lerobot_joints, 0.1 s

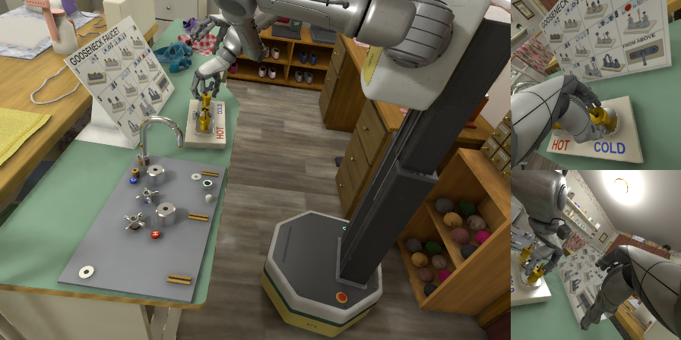R joints 59 66 -87 88 21 31 52, 699 -209 1031, 27 55 -79, 35 70 62, 104, tips 9 -10 133, 25 112 135, 6 113 135, -11 113 131. L joints 95 14 -114 94 69 -79 151, 629 -34 922, 0 0 -100, -72 -69 0, 40, tips 14 -23 134, 26 -79 136, 6 -79 135, -11 -44 71. Torso joints 810. Base. Camera 266 935 1479, 11 -75 -66, -96 -25 12
{"right_j1.pos": 59.4, "right_j2.pos": 66.3, "right_j3.pos": -87.3, "right_j4.pos": 87.8, "right_j5.pos": 21.4, "right_j6.pos": 30.7, "right_j7.pos": 51.9, "right_grip.pos": 100, "right_thumb_x.pos": 8.8, "right_thumb_y.pos": -10.0, "right_thumb_z.pos": 133.1, "right_index_x.pos": 24.9, "right_index_y.pos": 112.3, "right_index_z.pos": 134.9, "right_middle_x.pos": 6.5, "right_middle_y.pos": 112.7, "right_middle_z.pos": 135.3, "right_ring_x.pos": -11.4, "right_ring_y.pos": 113.2, "right_ring_z.pos": 131.3, "left_j1.pos": 95.4, "left_j2.pos": 14.1, "left_j3.pos": -114.1, "left_j4.pos": 93.9, "left_j5.pos": 68.7, "left_j6.pos": -79.0, "left_j7.pos": 150.8, "left_grip.pos": 38, "left_thumb_x.pos": 14.1, "left_thumb_y.pos": -23.0, "left_thumb_z.pos": 133.7, "left_index_x.pos": 25.7, "left_index_y.pos": -78.7, "left_index_z.pos": 135.6, "left_middle_x.pos": 6.5, "left_middle_y.pos": -78.8, "left_middle_z.pos": 135.2, "left_ring_x.pos": -10.7, "left_ring_y.pos": -43.6, "left_ring_z.pos": 70.9, "t1.pos": 809.7, "forward.pos": 0.0, "left.pos": 0.0, "turn_left.pos": 0.0}

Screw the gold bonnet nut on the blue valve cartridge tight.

{"right_j1.pos": 59.3, "right_j2.pos": 66.3, "right_j3.pos": -87.3, "right_j4.pos": 87.7, "right_j5.pos": 21.4, "right_j6.pos": 30.8, "right_j7.pos": 51.9, "right_grip.pos": 100, "right_thumb_x.pos": 8.8, "right_thumb_y.pos": -9.9, "right_thumb_z.pos": 133.1, "right_index_x.pos": 24.9, "right_index_y.pos": 112.2, "right_index_z.pos": 134.9, "right_middle_x.pos": 6.5, "right_middle_y.pos": 112.7, "right_middle_z.pos": 135.4, "right_ring_x.pos": -11.4, "right_ring_y.pos": 113.0, "right_ring_z.pos": 131.4, "left_j1.pos": 95.5, "left_j2.pos": 13.9, "left_j3.pos": -114.1, "left_j4.pos": 93.8, "left_j5.pos": 68.8, "left_j6.pos": -79.1, "left_j7.pos": 150.7, "left_grip.pos": 35, "left_thumb_x.pos": 14.5, "left_thumb_y.pos": -25.0, "left_thumb_z.pos": 133.7, "left_index_x.pos": 25.7, "left_index_y.pos": -74.7, "left_index_z.pos": 135.6, "left_middle_x.pos": 6.5, "left_middle_y.pos": -75.8, "left_middle_z.pos": 135.2, "left_ring_x.pos": -10.7, "left_ring_y.pos": -43.5, "left_ring_z.pos": 71.0, "t1.pos": 809.7, "forward.pos": -0.1, "left.pos": 0.0, "turn_left.pos": 0.0}
